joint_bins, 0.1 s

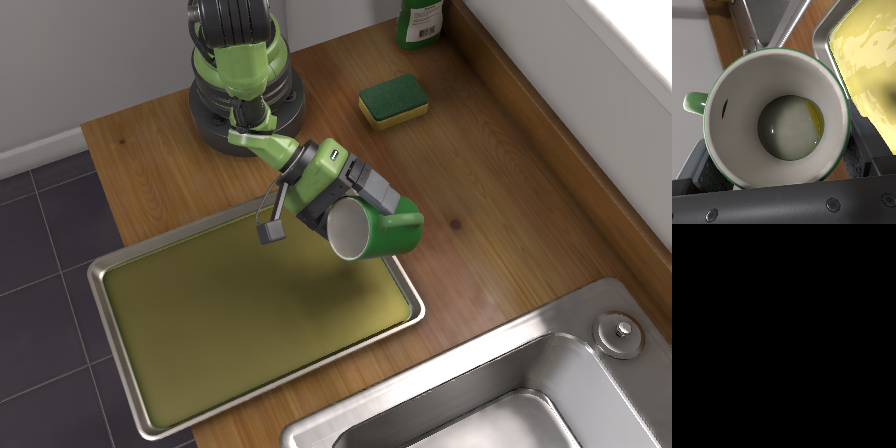R joints 60 55 139 109 81 38, 254 -195 115, 86 -12 -50, -51 -24 -83, 78. Camera 370 -639 856, -17 49 -85, 94 33 0

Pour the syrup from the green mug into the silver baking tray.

127 123 127 132 116 124 186
